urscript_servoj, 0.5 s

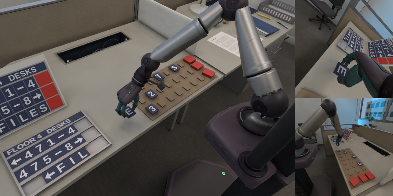R joints -3 52 42 100 9 25 -81, 396 360 63, 0 0 -100, -21 98 0, 40, tips 15 19 124, 24 74 125, 6 74 125, -10 43 56, -22 42 51. Torso joints 629. Base. Camera -141 657 794, 56 -41 -72, -49 -86 10
servoj([-0.0569, 0.9054, 0.7277, 1.7442, 0.1546, 0.4334, -1.4149])
rq_move(150)
set_thumb([0.015, 0.019, 0.124])
set_index([0.024, 0.074, 0.125])
set_middle([0.006, 0.074, 0.125])
set_ring([-0.010, 0.043, 0.056])
set_little([-0.022, 0.042, 0.051])
set_torso([0.629])
set_base([0.000, 0.000, 0.0000])

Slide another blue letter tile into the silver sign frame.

servoj([-0.4480, 0.9396, 0.6009, 1.5566, 0.1954, 0.3921, -1.2120])
rq_move(190)
set_thumb([0.017, 0.034, 0.121])
set_index([0.023, 0.067, 0.124])
set_middle([0.006, 0.068, 0.123])
set_ring([-0.010, 0.042, 0.056])
set_little([-0.021, 0.042, 0.051])
